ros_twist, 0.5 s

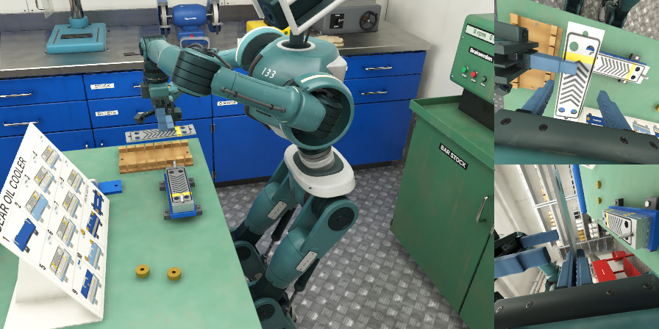R 369 -75 153, -3 100 -3, 0 -3 -100, 3. L 397 -57 194, 0 0 -100, -2 100 0, 72. Base. Camera 457 1102 750, -22 -82 -52, -97 25 2

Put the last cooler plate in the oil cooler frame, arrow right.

right_twist: {linear: {x: -0.004, y: 0.005, z: -0.001}, angular: {x: 0.06, y: 0.00, z: -0.04}}
right_gripper: {position: 0.000}
left_twist: {linear: {x: 0.001, y: -0.003, z: -0.014}, angular: {x: 0.00, y: 0.00, z: -0.03}}
left_gripper: {position: 0.072}
cmd_vel: {linear: {x: 0.000, y: 0.000}, angular: {z: 0.000}}
